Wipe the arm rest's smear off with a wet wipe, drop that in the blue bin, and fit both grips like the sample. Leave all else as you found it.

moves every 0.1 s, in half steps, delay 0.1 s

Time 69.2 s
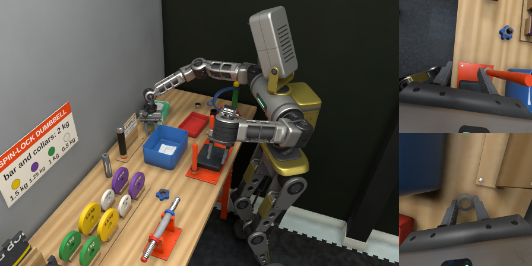C538 R445792621501597474400500495036e508711656 L526762539478588458411499545058e530685496

R496442499500508500500
R495416490500514500500
R493404481500518500500
R500406465500518500500
R510416449500518500500
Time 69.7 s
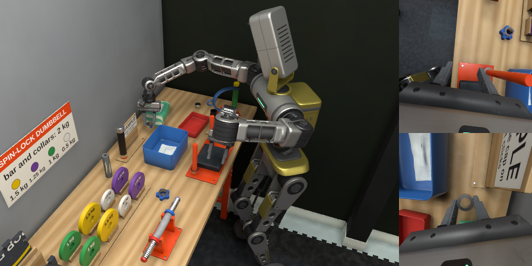C538 R444773618498597474400500506036e509703660 L526762539478588458411499545058e530685496

R525430436500518500500e502450499
R539442428501518498500e506454500
R551454423500520500500e504464499
R559464425500520500500e506466500
R563468426498518499500
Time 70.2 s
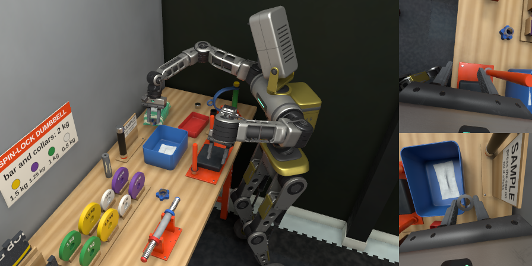C538 R453757600493597476403499524036e510691660 L526762539479588458411500545058e530685496

R563470425498518499500
R565472425501518498500
R565472425501518498500
R565470425498518499500
R563470425498518499500
